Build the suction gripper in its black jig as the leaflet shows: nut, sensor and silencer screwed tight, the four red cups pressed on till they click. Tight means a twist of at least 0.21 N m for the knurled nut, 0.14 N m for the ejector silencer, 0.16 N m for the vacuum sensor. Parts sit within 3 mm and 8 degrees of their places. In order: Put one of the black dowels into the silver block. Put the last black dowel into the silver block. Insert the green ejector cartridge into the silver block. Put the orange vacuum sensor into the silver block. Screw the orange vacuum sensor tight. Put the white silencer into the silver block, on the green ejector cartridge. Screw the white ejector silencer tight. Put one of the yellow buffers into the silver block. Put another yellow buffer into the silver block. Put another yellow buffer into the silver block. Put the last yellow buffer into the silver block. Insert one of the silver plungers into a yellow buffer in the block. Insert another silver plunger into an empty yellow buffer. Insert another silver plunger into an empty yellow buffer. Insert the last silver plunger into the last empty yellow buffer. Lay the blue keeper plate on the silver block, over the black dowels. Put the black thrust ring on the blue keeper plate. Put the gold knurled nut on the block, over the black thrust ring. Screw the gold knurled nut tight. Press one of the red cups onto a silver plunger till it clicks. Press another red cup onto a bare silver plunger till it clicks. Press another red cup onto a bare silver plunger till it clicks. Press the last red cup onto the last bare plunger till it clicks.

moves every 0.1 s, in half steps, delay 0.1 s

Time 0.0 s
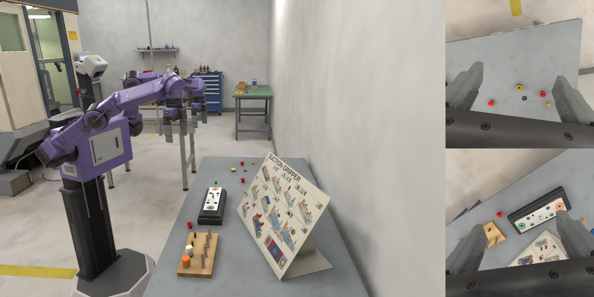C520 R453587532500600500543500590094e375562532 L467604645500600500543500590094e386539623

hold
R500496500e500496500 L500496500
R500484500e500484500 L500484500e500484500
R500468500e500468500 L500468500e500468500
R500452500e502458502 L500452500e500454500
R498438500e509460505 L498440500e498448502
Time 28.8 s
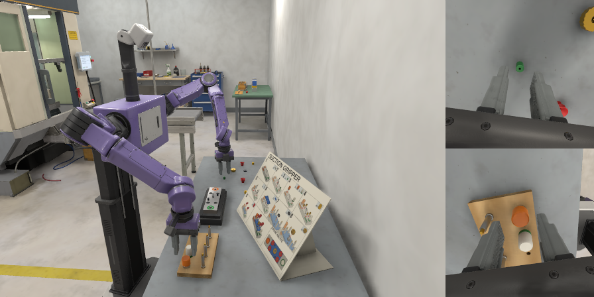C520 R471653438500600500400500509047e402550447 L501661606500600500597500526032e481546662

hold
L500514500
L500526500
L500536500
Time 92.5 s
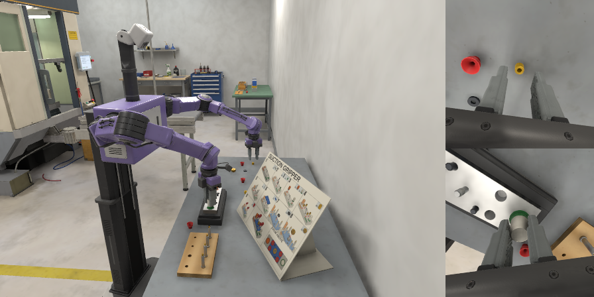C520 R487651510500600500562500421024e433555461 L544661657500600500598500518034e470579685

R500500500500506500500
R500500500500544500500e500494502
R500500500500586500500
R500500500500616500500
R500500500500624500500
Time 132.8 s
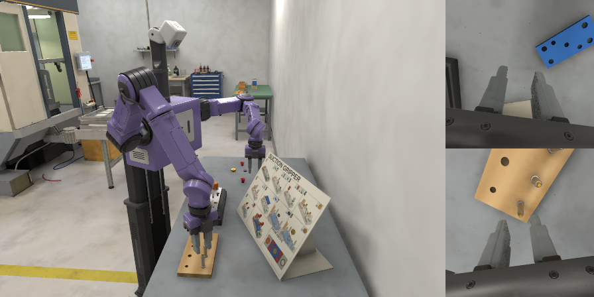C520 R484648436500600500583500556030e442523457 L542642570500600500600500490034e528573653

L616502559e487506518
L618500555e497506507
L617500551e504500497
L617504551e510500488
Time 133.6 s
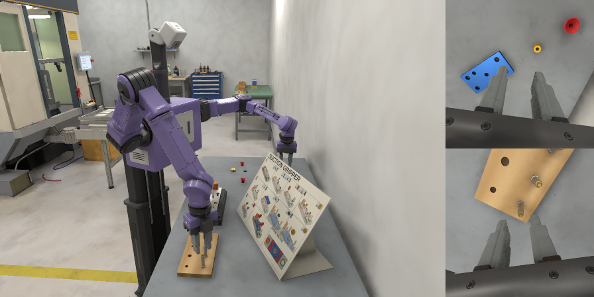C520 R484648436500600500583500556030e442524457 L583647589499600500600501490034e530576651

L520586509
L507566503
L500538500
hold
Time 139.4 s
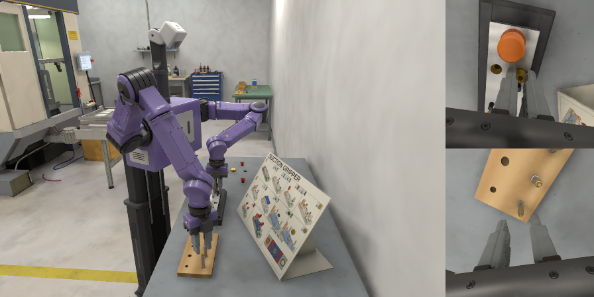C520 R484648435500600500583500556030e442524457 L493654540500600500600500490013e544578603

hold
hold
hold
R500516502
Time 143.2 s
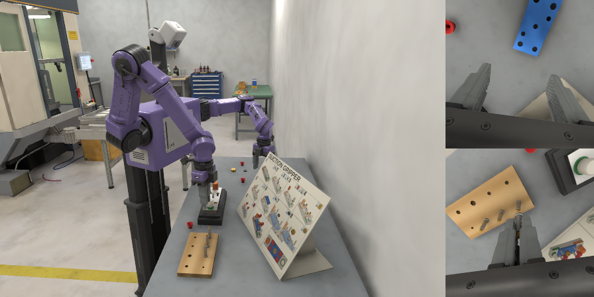C520 R484630483500600499534501594009e434508479 L552642570499600500569500428076e531575650

R500502623502452500500 L564582533500522498500e496528503
R498504624502452500500 L535594519500512498500
R498508624502454500500 L518590509
R499520615502456502500e546512538 L505570503
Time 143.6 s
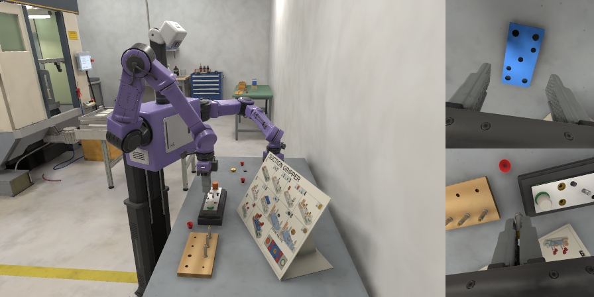C520 R484630504500600499506501600009e438507487 L561657574499600500561500421076e531579649

R499538603502460502500e557520542 L500546500
R498556579502470502500e565528543 L498524498
R498564555502480500500
R499554531502490500500
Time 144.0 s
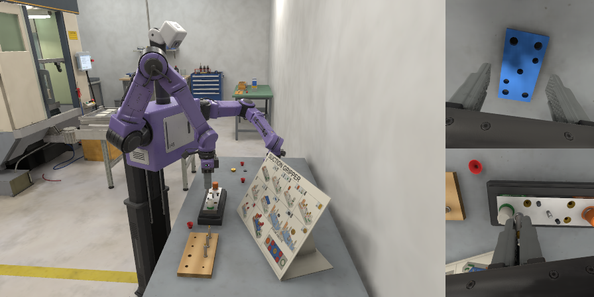C520 R484639519499600499486501599009e449512496 L561663574500600500561500421076e531581648

R500540514
R501520504502498498500
hold
hold
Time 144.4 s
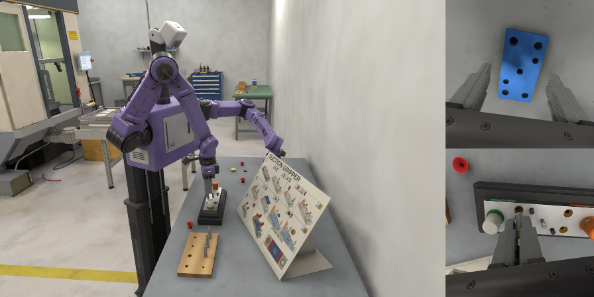C520 R484644521500600500483500599009e453514499 L561663574500600500561500421076e531581648

hold
R500500500
hold
Re507506479
Re510510460
Re514514443
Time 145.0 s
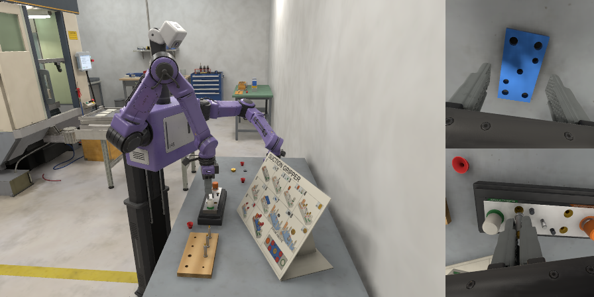C520 R484644521500600500483500599009e454515496 L561663574500600499561500421076e531581648

Re515518439
R500504500e514520445
R500510498
R498516498
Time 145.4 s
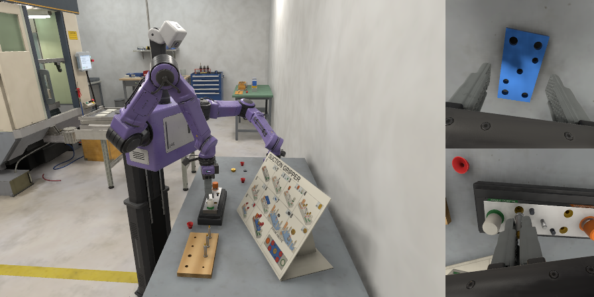C520 R484644521500600500484500599009e456518487 L561663574500600500561500421076e531581648

R500518500
R498518500
R500518500
R500518500
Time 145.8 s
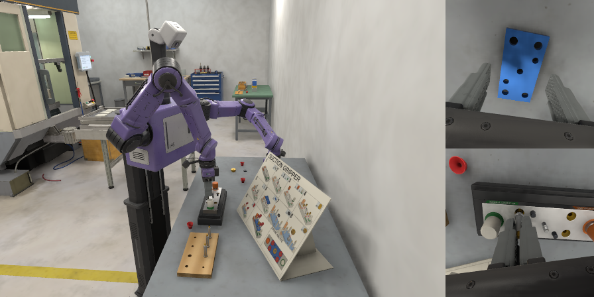C520 R484647521500600500484500599009e458519489 L561663574500600499561500421076e531581648

R500518500
R498514500
R500508500
hold
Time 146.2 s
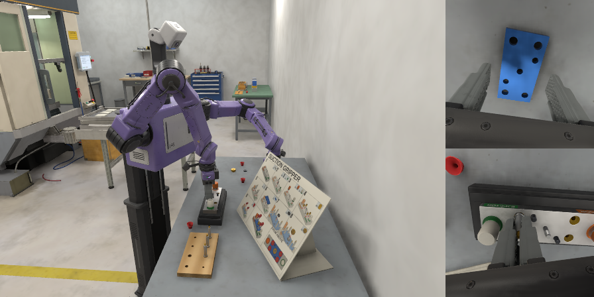C520 R484650521500600500483500599009e460521491 L561663574500600500561500421076e531581648

hold
hold
R498502500
R498504500500500500510
R500504500500500500509
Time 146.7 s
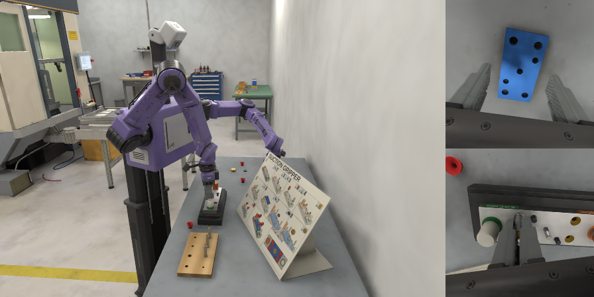C520 R484651521500600500484500599019e460521491 L561663574500600500561500421076e531581648

hold
hold
R500496498
R498480498
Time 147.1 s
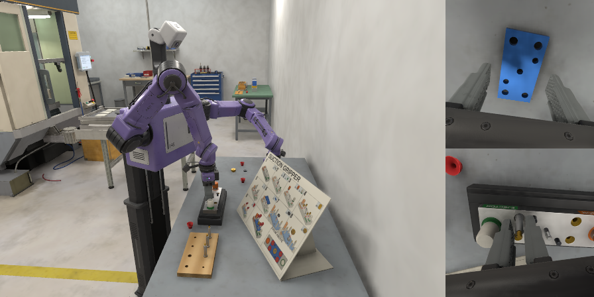C520 R484651521500600500484500599018e461521491 L561663574500600500561500421076e531581648

R498458498500500500512
R500432490500496500500
R502422473500492500500
R505444439500480500500e445492403
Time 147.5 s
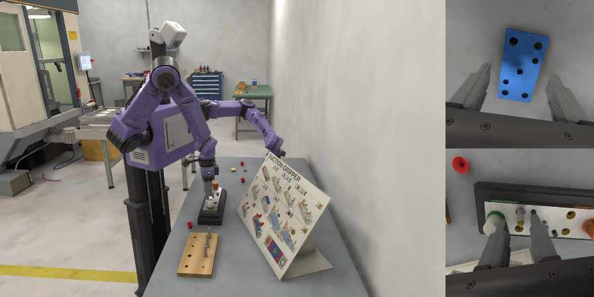C520 R484641519501600500482500598030e453517484 L561663574500600499561500421076e531581648

R506478406500470502500
R509508383500462502500
R512520377500460502500
R512522377498460500500
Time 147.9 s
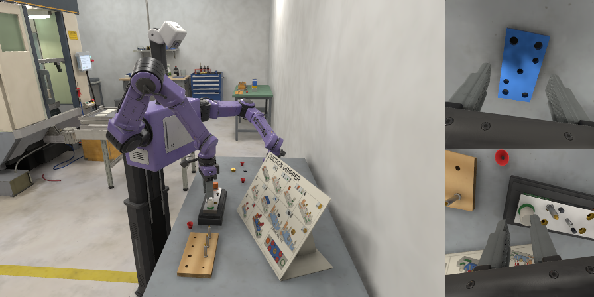C520 R486639501500600501462499593030e445520465 L561663574500600500561500421076e531581648

R508522379498460500500
R507522384498462500500e456546420
R506526394498466500500e461546429
R506532420498476500500
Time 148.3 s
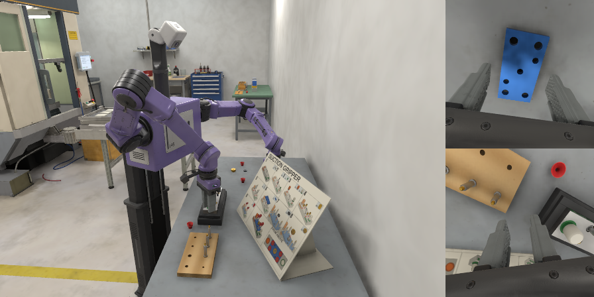C520 R487643481500600501442499581030e438528450 L561663574500600499561500421076e531581648

R505534451498484500500
R503524479
hold
R500502500
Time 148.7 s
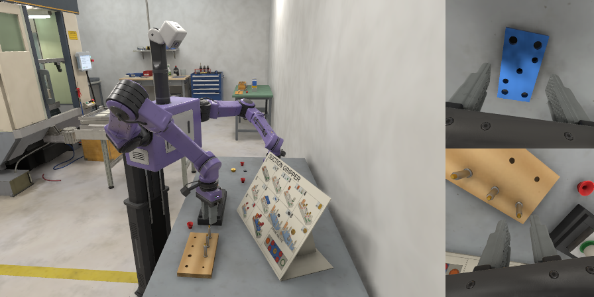C520 R488648475499600500436499577030e438532447 L561663574500600500561500421076e531581648

hold
hold
R500516500
R502534500
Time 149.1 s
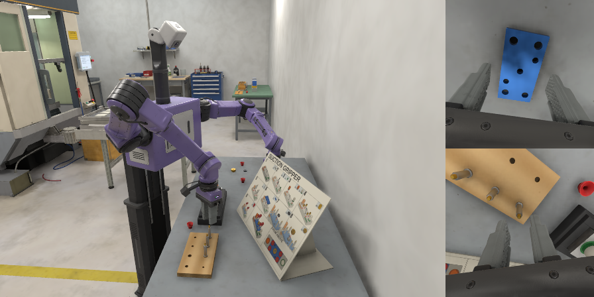C520 R488648475500600500436500577030e438532447 L561663574500600500561500421076e531581648

R500548500
R500550500
R500546500e528524500
R500540500500500498500e524524498
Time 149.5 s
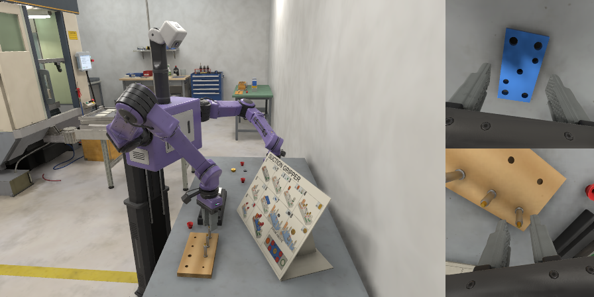C520 R488657475499600500436500577030e444536447 L561663574500600500561500421076e531581648

R500526500
hold
hold
R500500500500500500470
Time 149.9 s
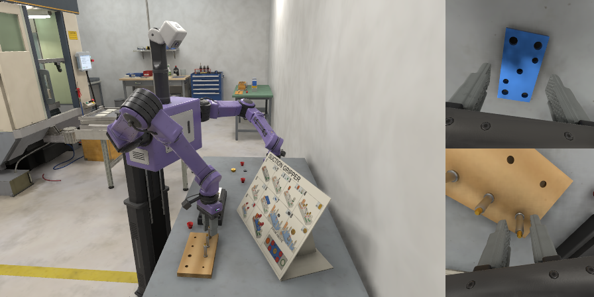C520 R488660475500600500436500577030e446538447 L561663574500600500561500421076e531581648

hold
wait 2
R500498500
R500492500
R500480502
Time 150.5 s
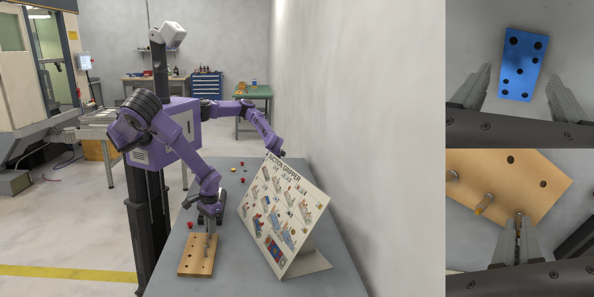C520 R488660475500600500436500577009e446538447 L561663574500600500561500421076e531581648

R505464507
R513450518
R528446538
R543450558
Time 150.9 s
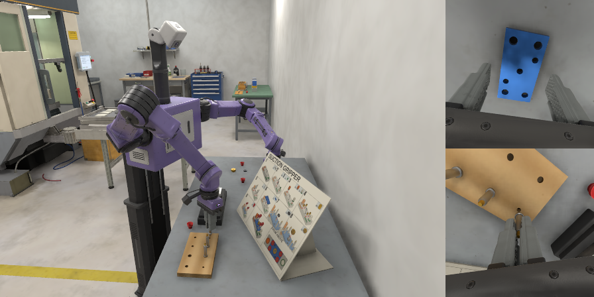C520 R490653476500600500436500577009e444533449 L561663574500600500561500421076e531581648

R555460581e545488544
R555468599e554492552
R539472613e556490560
R516474619e546482566
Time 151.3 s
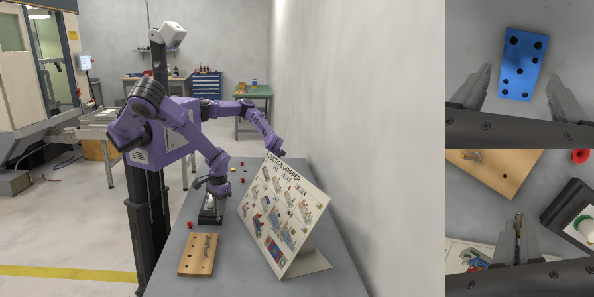C520 R499646491500600499436500577009e453531458 L561663574500600500561500421076e531581648

R488476619
R468480612
R462490595
R463500574
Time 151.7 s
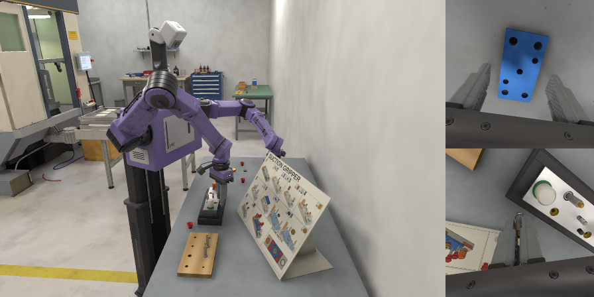C520 R497642512500600499436501577009e458526471 L561663574500600500561500421076e531581648

R473510549
R484512527
R494508511
hold
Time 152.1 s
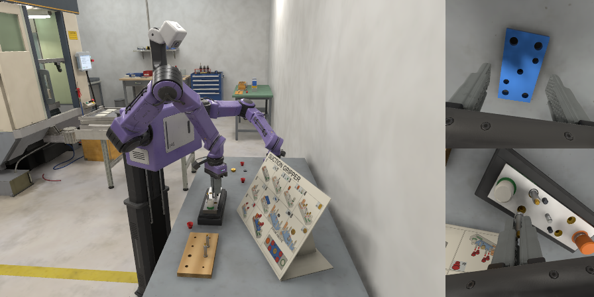C520 R492644520500600500436500577009e460525476 L561663574500600500561500421076e531581648

hold
R500500500
hold
R500502500
R500508500
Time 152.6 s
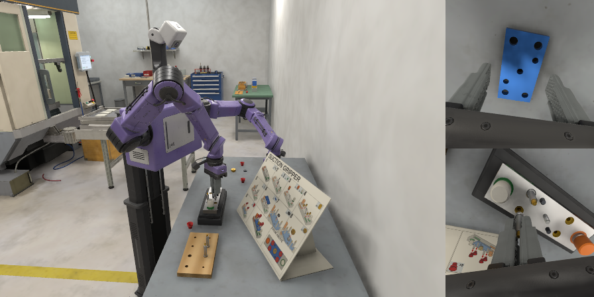C520 R492644520500600500436500577009e460525476 L561663574500600499561500421076e531581648

R500514500
R500518500e510512500
R500518500
R500518498
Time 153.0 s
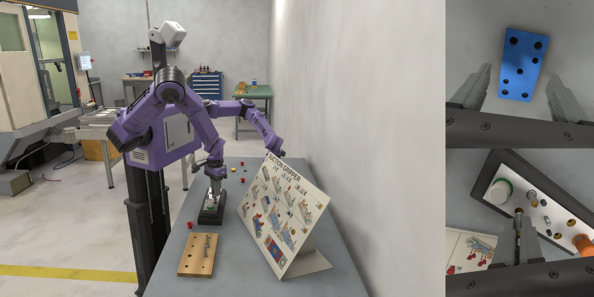C520 R492647520500600500436500577009e462527477 L561663574500600500561500421076e531581648

R500516498
R500518500
R498516500
R500510500
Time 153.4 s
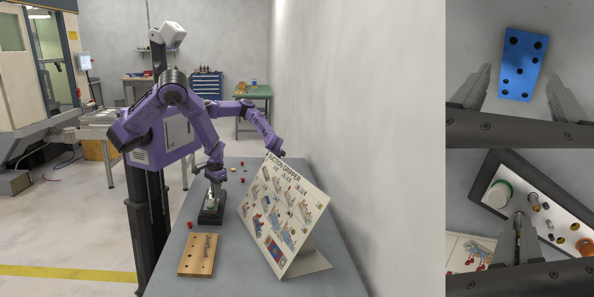C520 R492650520500600500436500577009e464528478 L561663574500600500561500421076e531581648

R500504500
hold
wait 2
R498502500
R498504500500500500510
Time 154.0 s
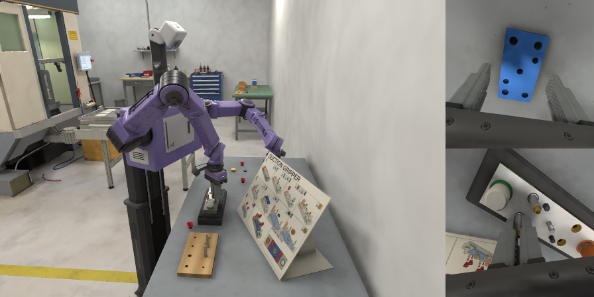C520 R492651520500600500436500577009e464529478 L561663574500600500561500421076e531581648

R498504500500500500509
hold
hold
R500496498
R500480498
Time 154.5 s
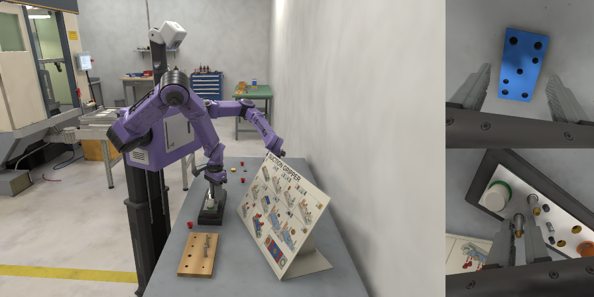C520 R492651520500600500436500577018e464529479 L561663574500600500561500421076e531581648

R500458498500500500512
R498432488
R498420472
R494440436e437480429
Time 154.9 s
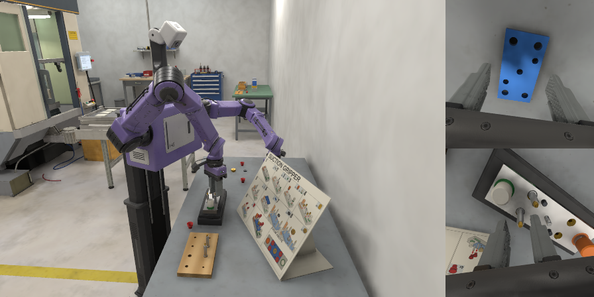C520 R492641518500600500436500577030e457524474 L561663574500600499561500421076e531581648

R490476406e441498420
R488504382e445512415
R489516374e444518421
R489516374e440522426
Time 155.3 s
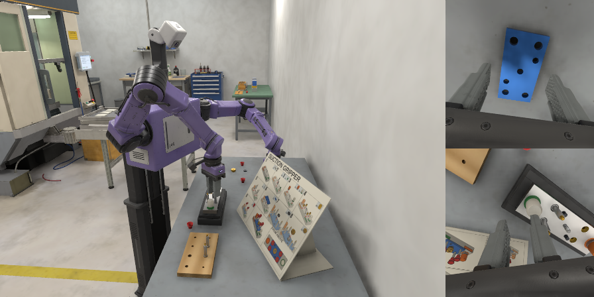C520 R491639500500600501436500577030e447525459 L561663574500600500561500421076e531581648

R487518376e437524431
R486518377e436526437
R487518376e436528441
R488520380e442530448
